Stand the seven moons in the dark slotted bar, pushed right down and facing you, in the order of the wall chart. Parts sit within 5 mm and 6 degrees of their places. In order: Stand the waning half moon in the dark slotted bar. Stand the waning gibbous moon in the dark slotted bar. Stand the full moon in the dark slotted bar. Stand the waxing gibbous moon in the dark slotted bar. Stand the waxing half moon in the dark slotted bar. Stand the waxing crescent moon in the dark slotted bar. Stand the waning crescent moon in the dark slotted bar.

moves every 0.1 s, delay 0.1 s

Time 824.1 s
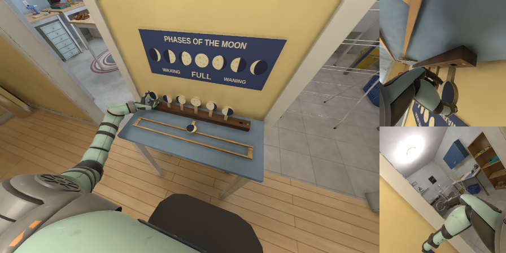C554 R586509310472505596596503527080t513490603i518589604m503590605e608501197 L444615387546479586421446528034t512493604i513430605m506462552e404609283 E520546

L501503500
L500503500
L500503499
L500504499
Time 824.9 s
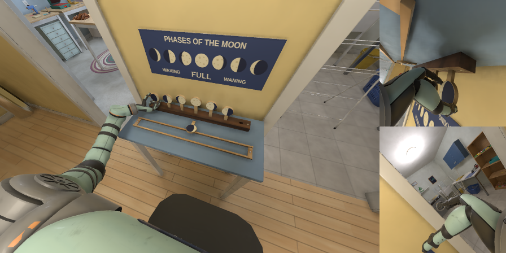C554 R586509310472505596596503527080t513490603i518589604m503590605e608501197 L444619388546478586421446529034t512493604i513430605m506462552e405610283 E520546

L500504499t502489500
L500503499
L500502499
hold
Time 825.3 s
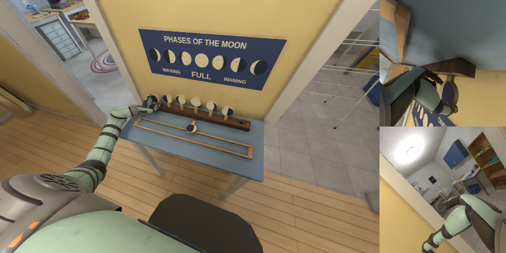C554 R586509310472505596596503527080t513490603i518589604m503590605e608501197 L445621388546478586421446529034t513493605i513430605m506462552e406610283 E520546

L500500499
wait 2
L500499499t501493500i501505500
L499498498t500499500i500501500
Lt500501500i500499500
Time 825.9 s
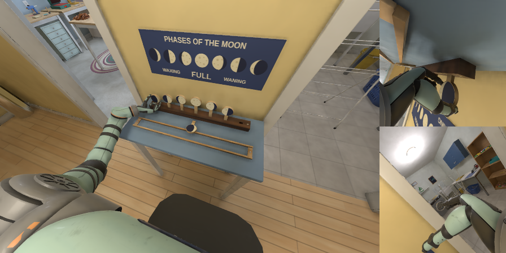C554 R586509310472505596596503527080t513490603i518589604m503590605e608501197 L445622388546478586421446529035t512494605i513431605m506462552e406610284 E520546

Lt500502500i500498500
Lt500502500i500498500
Lt500503500i500497500
Lt500506500i500493500m500501503
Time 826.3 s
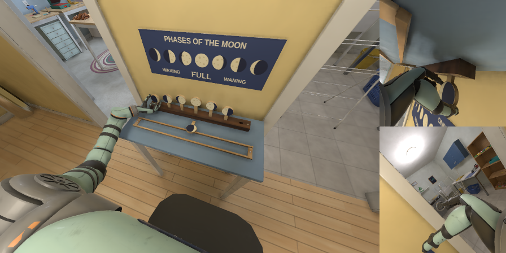C554 R586509310472505596596503527080t513490603i518589604m503590605e608501197 L444622387546478586421446529038t512496605i512429605m506462552e406610283 E520546

Lt500504500i500493500m500501505
hold
Lm500500505
L501498499500500499500m500500505
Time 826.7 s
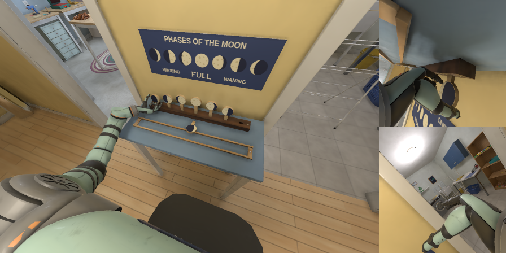C554 R586509310472505596596503527080t513490603i518589604m503590605e608501197 L444622387546478586421446529046t512501605i512422605m506463556e406610283 E520546

L501497499
Lm500500503
Lt500499500
hold
